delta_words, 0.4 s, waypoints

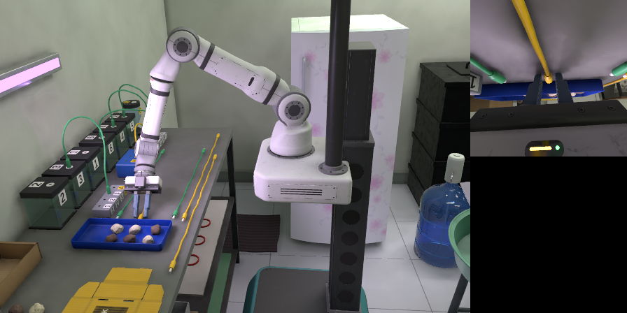R -336 702 1156, -4 70 -72, 100 1 -5, 21. Base. Camera 1518, -2 41 91, 100 5 0

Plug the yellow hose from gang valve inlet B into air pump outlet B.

R down 1 near 1 tipaway 0 close 21 B500500500
